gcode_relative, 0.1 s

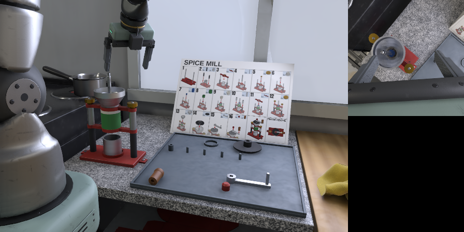R 511 30 287, 32 32 -89, 70 -71 -1, 105. Camera -289 -352 414, 91 27 -30, 29 -96 1

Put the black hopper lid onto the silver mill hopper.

G91 G1 X9.1 Y-19.0 Z-10.4
